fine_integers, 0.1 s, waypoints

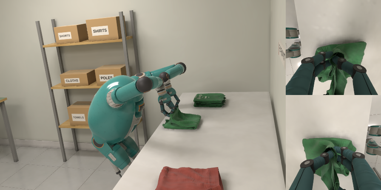R 400 -85 102, 26 0 -97, -97 -1 -26, 0, tips 0 -7 143, 12 7 145, -12 7 145. L 397 62 101, 25 0 -97, 97 0 25, 0, tips 0 6 142, 12 -8 144, -12 -8 144. Base. Camera 962 -1961 809, -35 90 -27, 94 34 -11
40022,-8489,10208,-20865,20711,-2723,0,0,-668,14263,1152,682,14459,-1152,684,14466,39683,6157,10113,20832,20888,2715,0,0,554,14186,1152,-773,14443,-1152,-751,14413,0,0,0

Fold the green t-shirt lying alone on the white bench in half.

37915,-8650,7270,-20873,20724,-2698,77,0,1264,13155,1151,-912,13656,-1152,-887,13688,37520,6063,7175,20827,20906,2686,45,0,-1217,13157,1151,799,13652,-1151,733,13692,13,-3,0
